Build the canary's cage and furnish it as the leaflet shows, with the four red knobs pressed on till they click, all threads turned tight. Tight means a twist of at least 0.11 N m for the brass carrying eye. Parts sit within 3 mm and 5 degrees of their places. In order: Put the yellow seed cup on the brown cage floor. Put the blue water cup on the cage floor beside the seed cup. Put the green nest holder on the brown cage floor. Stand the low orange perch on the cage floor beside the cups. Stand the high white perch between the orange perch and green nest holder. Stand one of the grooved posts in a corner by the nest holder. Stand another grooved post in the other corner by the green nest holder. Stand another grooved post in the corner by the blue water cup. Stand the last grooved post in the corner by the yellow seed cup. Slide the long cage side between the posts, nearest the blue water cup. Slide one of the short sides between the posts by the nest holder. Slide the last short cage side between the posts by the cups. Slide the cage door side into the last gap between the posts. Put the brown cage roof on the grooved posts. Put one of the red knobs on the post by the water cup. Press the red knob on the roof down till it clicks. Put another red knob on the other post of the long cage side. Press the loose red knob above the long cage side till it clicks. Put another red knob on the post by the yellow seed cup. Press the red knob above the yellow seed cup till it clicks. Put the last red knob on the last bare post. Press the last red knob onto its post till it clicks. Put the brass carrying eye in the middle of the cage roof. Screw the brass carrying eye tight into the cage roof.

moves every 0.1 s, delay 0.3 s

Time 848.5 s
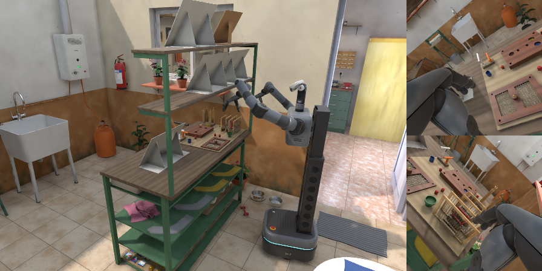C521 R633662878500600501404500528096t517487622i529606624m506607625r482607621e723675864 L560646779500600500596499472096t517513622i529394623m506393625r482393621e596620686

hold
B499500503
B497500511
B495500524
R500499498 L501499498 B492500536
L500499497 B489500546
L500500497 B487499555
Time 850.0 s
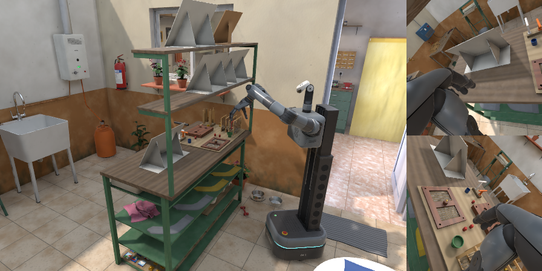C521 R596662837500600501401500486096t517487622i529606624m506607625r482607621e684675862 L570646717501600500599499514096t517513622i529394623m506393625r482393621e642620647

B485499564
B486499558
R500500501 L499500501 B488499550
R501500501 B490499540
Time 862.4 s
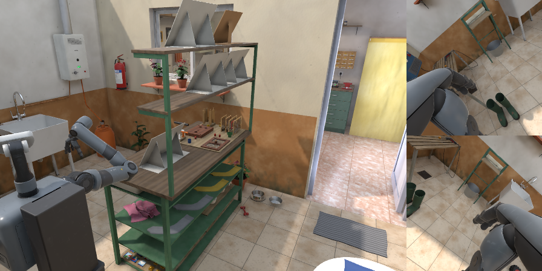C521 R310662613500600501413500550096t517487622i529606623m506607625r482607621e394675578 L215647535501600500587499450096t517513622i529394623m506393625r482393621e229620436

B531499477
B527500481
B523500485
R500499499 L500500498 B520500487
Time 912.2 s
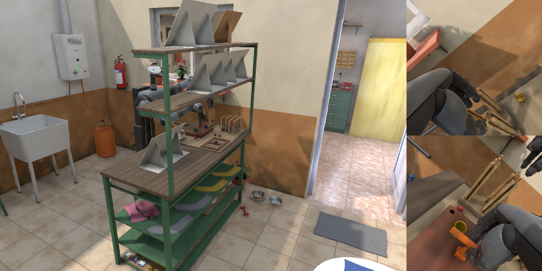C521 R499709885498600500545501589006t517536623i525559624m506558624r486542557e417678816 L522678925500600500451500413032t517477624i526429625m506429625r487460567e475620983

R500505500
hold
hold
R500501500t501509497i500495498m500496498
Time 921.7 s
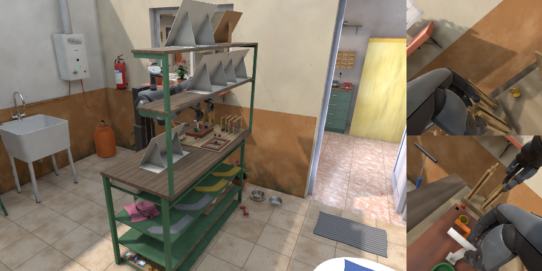C521 R492696872496600499543502590015t517530623i525563624m506561625r487542558e413673805 L523691925500600500451500413026t517474624i525432625m506432625r487460567e477622981

R494492468500514500500t500493501i501507501m500507500 Lt502480493i499510497m500509496
R493497463500516500500r500500502e476500478 Lt502482494m500509497r500500497
R494503462500517499500 Li499510497r500500497
R494508463500517499500i500502500r500500501 L499498500r500500497
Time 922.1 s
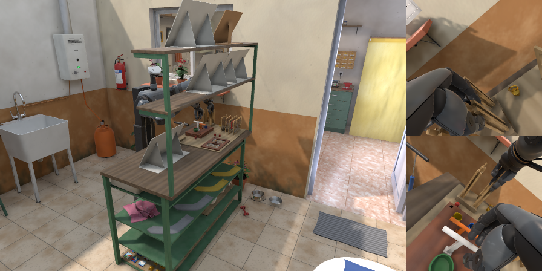C521 R489690860497600500558502581030t517524624i526570625m506570625r487540566e408672799 L523693925500600500451500413016t517468623i525435624m506435624r487460564e477623981

R494512463500517500500 L500492500r500500497
R495513463499517500500 L500483500r500500497
R495514464499517499500 L499478499
R494515464500518499500 L499477495r500499498
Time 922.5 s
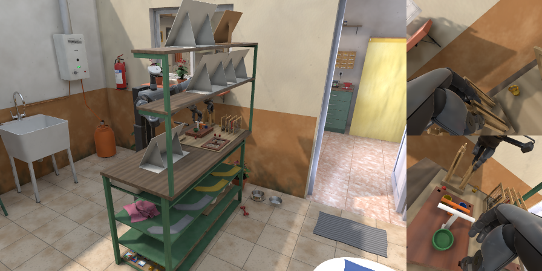C521 R487693846498600501575501566036t517520624i526573625m506573625r487540567e395674791 L523691925500600500451500413016t517468623i525436624m506436624r487460561e477622981

R494516465500518499500 L499480486
R495516464499517500500 L499484475
R495515464499517500500 L499487463r500499499
R495516464499517500500 L497488454e518494462
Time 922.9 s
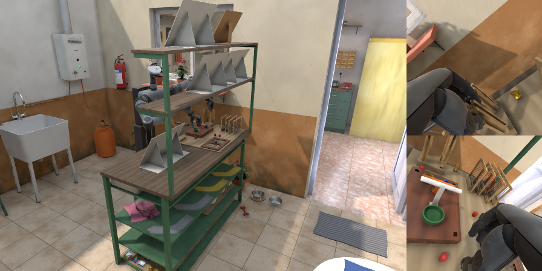C521 R484699830499600501590500543037t517520624i526573625m506573625r487540567e383677787 L522682922500600500451500413016t517468623i525436624m506436624r487459558e477620980

R495516465499517499500 L495491450e515488456
R494514467499516499500 L494493449e510482453
R494512472500513500500 L492495449e505479451
R496511476500510500500 L489498450e500479451
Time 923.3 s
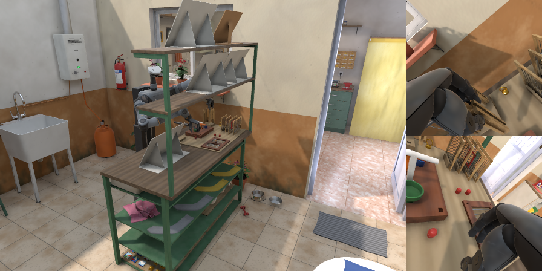C521 R482706814500600500598500517037t517520624i526573625m506573625r487540567e374680786 L521677903500600500452500413016t517468623i525436624m506436624r487458557e484617964

R497509482499506500500 L485501451e497483451
R498506487 L482503453e496490453
R499502494 L479505454e493492454
R499500499 L477506456e492497456
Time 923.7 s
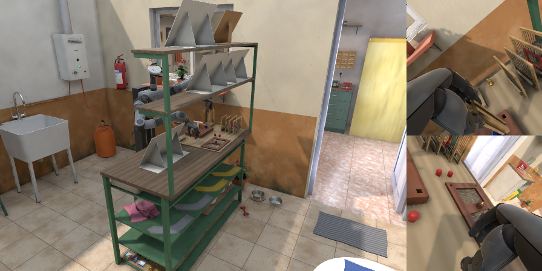C521 R480711803500600500600500502037t517520624i526573625m506573625r487540567e369681785 L516676881500600501452501412016t517468623i525436624m506436624r487458557e484609942

L475506457499500500500e493503460
R500500501500501500500 L476507460e493508463
L479508466e491506468
L483507473e488500472
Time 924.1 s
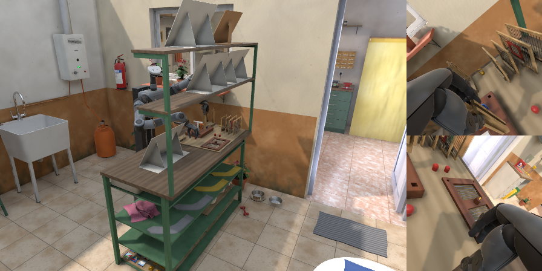C521 R480712801500600499600500502037t517520624i526573625m506573625r487540567e368681785 L506679861500600501452501412016t517468623i525436624m506436624r487458557e481608922

R500499500 L488505481e490499480
L492504488
L496502495
hold
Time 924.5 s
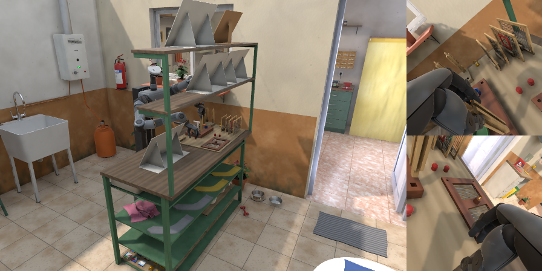C521 R480712801500600499600500501037t517520624i526573625m506573625r487540567e369681785 L498682847500600500452501412016t517468623i525436624m506436624r487458557e476609909

hold
hold
hold
L499502500
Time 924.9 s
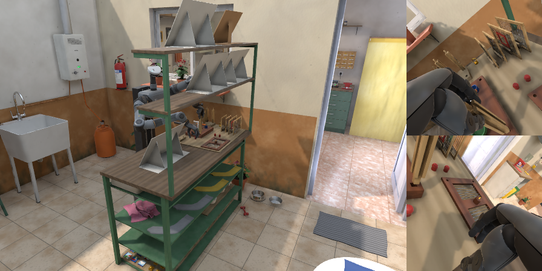C521 R480712801500600499600500501037t517520624i526573625m506573625r487540567e369681785 L497682847500600500452500412016t517468623i525436624m506436624r487458557e476610908

L499504501501501499500
L499505501
L499504500501500499500t501484495r500499499
L499505500
L499505500
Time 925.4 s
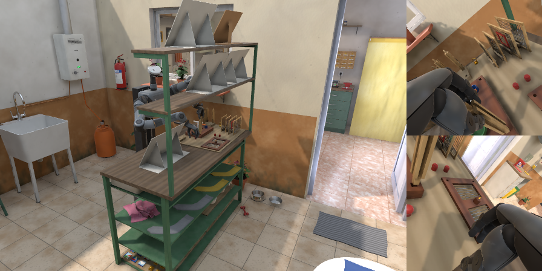C521 R480712801500600499600500501037t517520624i526573625m506573625r487540567e369681785 L497683847501600501451501413016t517468623i525436624m506436624r487458557e476610907

L500505501
L500505501
L500505500
L500505500
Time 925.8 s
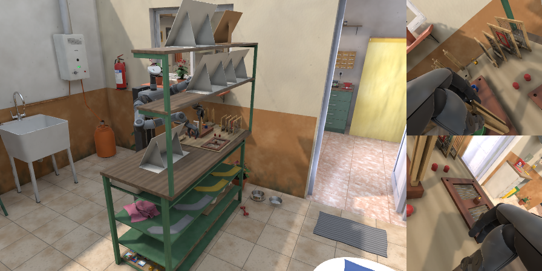C521 R480712801500600499600500501037t517520624i526573625m506573625r487540567e369681785 L497686847502600501451502413016t516468623i525436624m506436624r486457556e476611907

L500505500
L499505500
L499505500
L500505500
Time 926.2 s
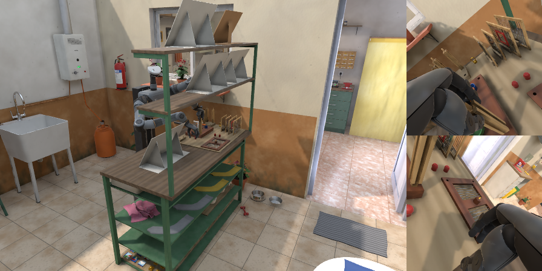C521 R480712801500600499600500501037t517520624i526573625m506573625r487540567e369681785 L497688847502600501451502413016t516468623i525436624m506436624r486457556e476612906

L500505500
L500505500
hold
L500501501
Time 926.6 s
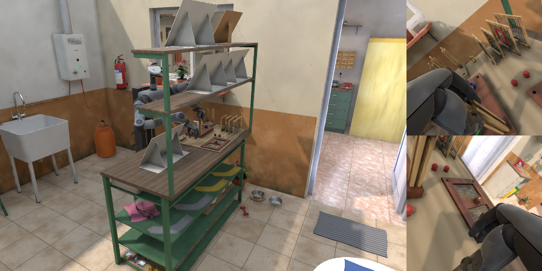C521 R480712801500600499600500501037t517520624i526573625m506573625r487540567e369681785 L497690847502600502451502413016t516468623i525436624m506436624r486457556e477613906

hold
hold
Lt502488496i499507498m500507497
L500500500t501496499i500502499m500502499
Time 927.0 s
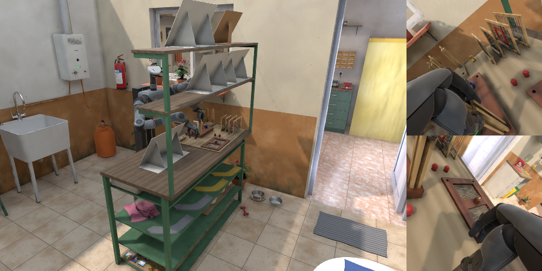C521 R480712801500600499600500501037t517520624i526573625m506573625r487540567e369681785 L497691847502600501451502413016t516468623i525436624m506436624r486457556e477614906

Lt500501500i500499500m500499500
L500499500t500501500m500498500
L500491500t500502500i500498500m500498500
L500482500t500502500i500498500m500498500
L499474501t500506500i500495500m500496500r500501502
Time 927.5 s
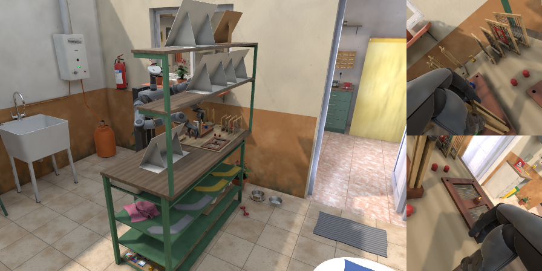C521 R480712801500600499600500501037t517520624i526573625m506573625r487540567e369681785 L497691847502600501451502413020t516470623i525435624m506434624r486457556e477614906

L499471501r500501505
L500475504r500501505
L501482508r500501505e495484508
L502489519m500499500r500501505e495480515
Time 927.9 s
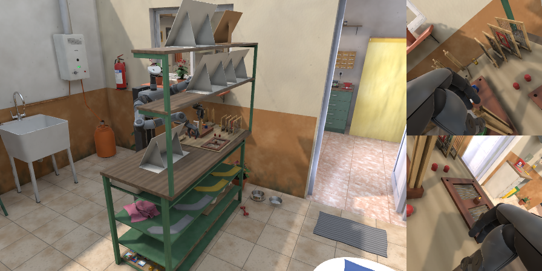C521 R480712801500600499600500501037t517520624i526573625m506573625r487540567e369681785 L497679847502600501451502413029t516476623i526430624m506430624r487458559e475609908

L504492530t501501500r500501504e500482526
L504495541r500501503
L506497549
L506499552r500500501
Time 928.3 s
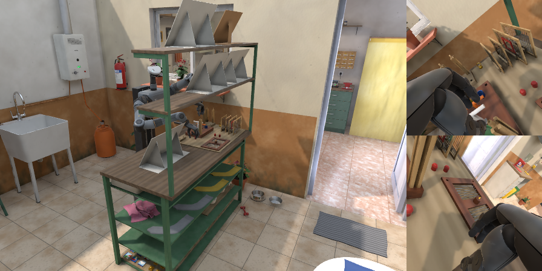C521 R480712801500600500600500501037t517520624i526573625m506573625r487540567e368681785 L498675857502600501451502413031t517477623i526429624m506429624r487459565e475602915

L506500552
L506501551
L505501551e497498549
L505501553501499501500e494501550
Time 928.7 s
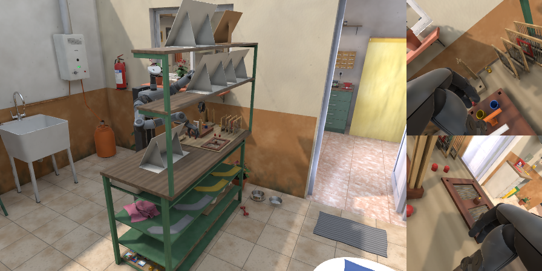C521 R480712801500600499600500501037t517520624i526573625m506573625r487540567e369681785 L501675880502600501451501413032t517477623i526429624m506429624r487460566e477598937

L506501553
L506502553
L505502551500500500500
L505502550
